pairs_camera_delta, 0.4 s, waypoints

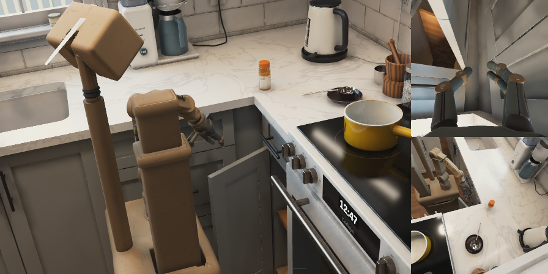R 40 15 1880, 48 50 72, -68 -30 67, 24, tips 0 -19 123, 10 19 123, -10 19 123. Camera 1745, -9 -86 -50

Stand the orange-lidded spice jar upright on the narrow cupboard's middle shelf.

position x=-9 y=-86 z=-50 grip=-1 thumb thumb_x=+0 thumb_y=+0 thumb_z=+0 index index_x=+0 index_y=+0 index_z=+0 middle middle_x=+0 middle_y=+0 middle_z=+0
